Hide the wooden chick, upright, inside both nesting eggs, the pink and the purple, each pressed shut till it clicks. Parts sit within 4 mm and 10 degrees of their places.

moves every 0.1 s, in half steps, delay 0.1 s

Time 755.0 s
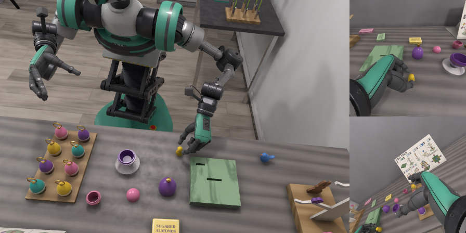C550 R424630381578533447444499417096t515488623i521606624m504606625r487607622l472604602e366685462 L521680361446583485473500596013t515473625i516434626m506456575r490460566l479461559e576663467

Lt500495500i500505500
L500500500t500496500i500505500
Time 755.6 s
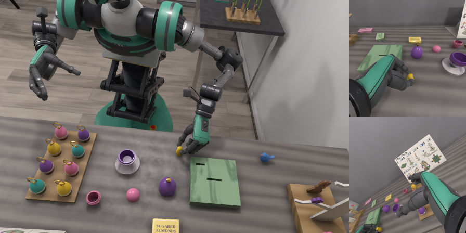C550 R424630381578533447444499417096t515488623i521606624m504606625r487607622l472604602e366685462 L520681361446583485473500596006t515469624i516440626m506456574r490460566l479461559e576663467

L496484498t501491498i501507498m500500497r500500497l501500497
L490466493m500500497r500500497l501499498
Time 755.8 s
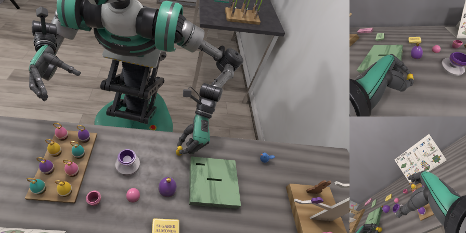C550 R424630381578533447444499417096t515488623i521606624m504606625r487607622l472604602e366685462 L520681361446583485473500596006t515469624i516440625m506456572r490460564l479461557e576663467

L470452478i501508498m500500497r500500497l501499498
L445450461500498500500
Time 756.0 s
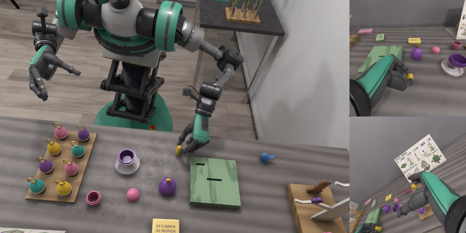C550 R424630381578533447444499417096t515488623i521606624m504606625r487607622l472604602e366685462 L519677360446583485473500596006t515468624i516440626m506456570r490460562l479460555e577659463

L437458458m500500497r500500497l500500498e515386431
L454474467e507408450
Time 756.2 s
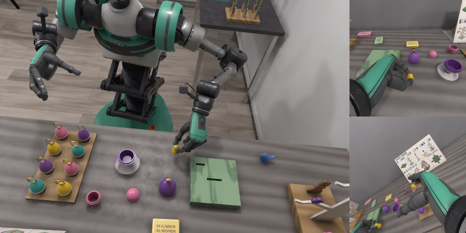C550 R424630381578533447444499417096t515488623i521606624m504606625r487607622l472604602e366685462 L513672356447583485472500596006t515468624i516440626m506456569r490460561l479460554e578648456

L472486476500496503500e493470465
R501498502 L476490478t501492498m500500497r500499499l500499499e483524465
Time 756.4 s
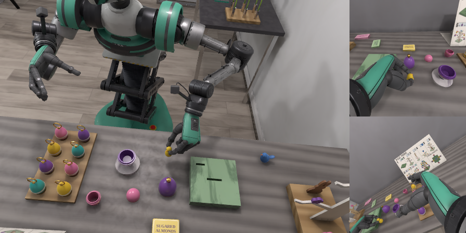C550 R424630381578533447444499417096t515488623i521606624m504606625r487607622l472604602e366685462 L509670353447583484471500596006t515468624i516440626m506456567r490460559l479460553e578643452

L470488478
L469492476
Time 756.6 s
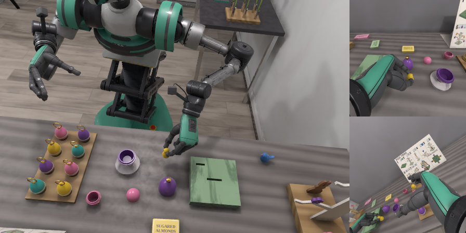C550 R424630382578533447444499417096t515488623i521606624m504606625r487607622l472604602e366685462 L507669351446583483470500595006t515468624i516440626m506456566r490460558l479459553e576648448

L452486464500498500500r499499499
L433482448500496500500
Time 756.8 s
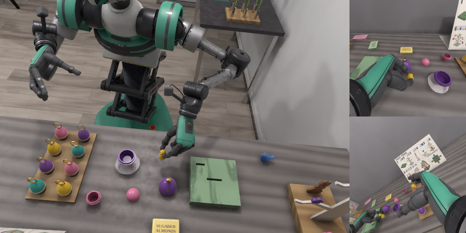C550 R424630381578533447444499417096t515488623i521606624m504606625r487607622l472604602e366685462 L504668348446583484470500595006t515469624i516440626m506456564r490459558l478459552e572654443

L413482436
L409486431500496500500
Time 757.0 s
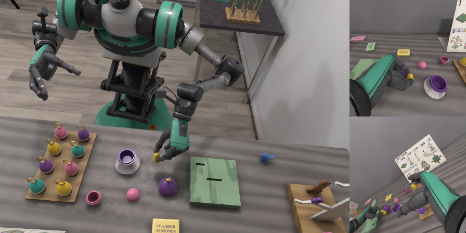C550 R424630382578533447444499417096t515488623i521606624m504606625r487607622l472604602e366685462 L496666342447583483469499595006t515468624i516440626m506456564r490459558l478459552e563660433

L410492433
L412496434497496500500
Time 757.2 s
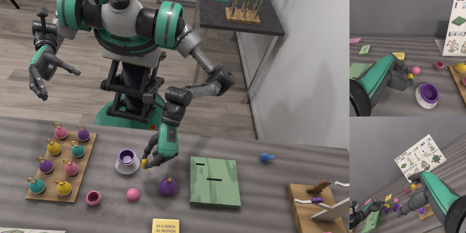C550 R424630381578533447444499417096t515488623i521606624m504606625r487607622l472604602e366685462 L487665335447583483468499595006t515468624i516440626m506456564r490459558l478459552e553663425

L418502439497496500500
L425506444498494501500
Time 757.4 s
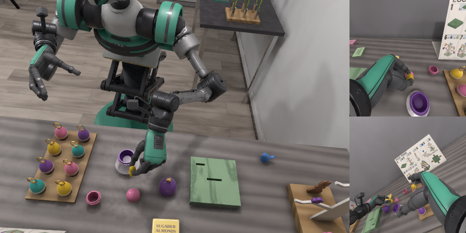C550 R424630381578533447444499417096t515488623i521606624m504606625r487607622l472604602e366685462 L478665329447583482468500595006t515468624i516440626m506456564r490459558l478459552e544663419

L439512454
L455518464
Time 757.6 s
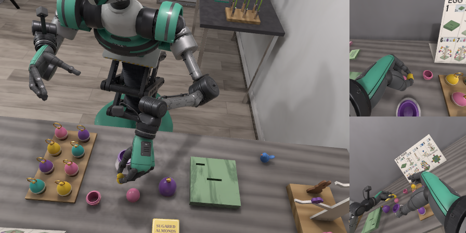C550 R424630381578533447444499417096t515488623i521606624m504606625r487607622l472604602e366685462 L471665323447583481466500594006t515468624i516440626m506456564r490459558l478459552e537663415

L476516478
hold
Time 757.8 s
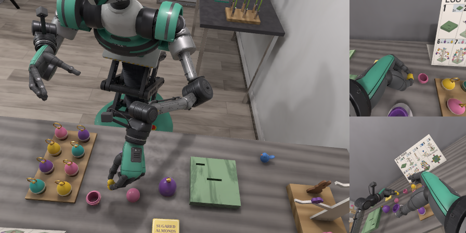C550 R424630381578533447444499417096t515488623i521606624m504606625r487607622l472604602e366685462 L466667320448583481466500594006t515468624i516440626m506456564r490459558l478459552e533663413

hold
L503500500500498500500
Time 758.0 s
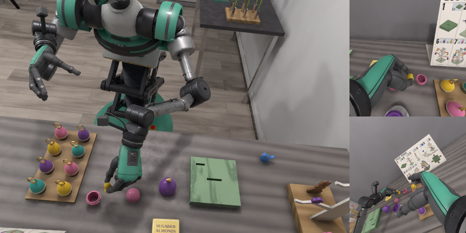C550 R424630381578533447444499417096t515488623i521606624m504606625r487607622l472604602e366685462 L466668320447583481466500594006t515468624i516440626m506456564r490459558l478459552e533663413

hold
hold
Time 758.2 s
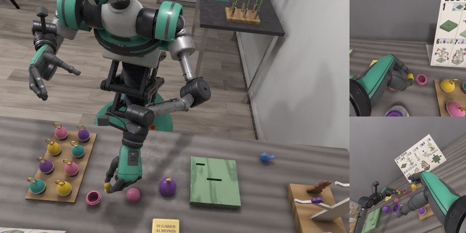C550 R424630381578533447444499417096t515488623i521606624m504606625r487607622l472604602e366685462 L466668320448583480465500594006t515468624i516440626m506456564r490459558l478459552e533663413

L480500493
L459500486
